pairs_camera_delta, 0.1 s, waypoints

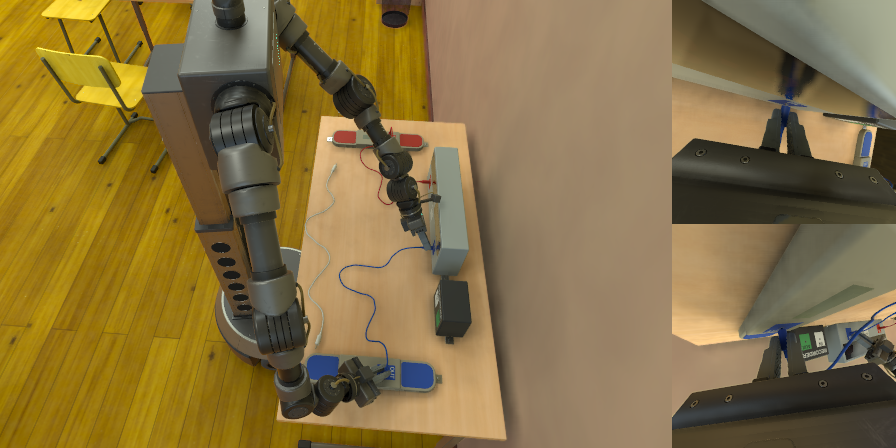R 128 397 1190, 74 -5 67, -52 -69 51, 10. L 291 67 1415, 43 82 37, -7 44 -90, 10. Base. Camera 1248, 0 -58 -81

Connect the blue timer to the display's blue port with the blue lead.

R: position x=+0 y=+9 z=+12 rotation rx=-0.4 ry=-1.6 rz=+1.1 grip=-10 | L: position x=+19 y=+1 z=-1 rotation rx=-0.1 ry=+0.4 rz=-2.2 grip=-10 | base forward=+0 left=+0 turn_left=+0.0
